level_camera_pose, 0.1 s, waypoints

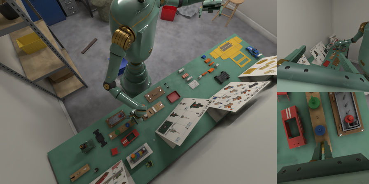R -29 1057 162, -32 92 -24, -56 2 83, 9. L 497 572 806, -33 7 -94, -88 34 33, 110. Base. Camera 1092, 2 93 38, 100 -2 0
R493764290468592476444502583009 L624643451467507406412534533110 B500500500

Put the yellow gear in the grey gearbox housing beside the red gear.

R493761291468592477443501582000 L624643452467507406412534533110 B500501500
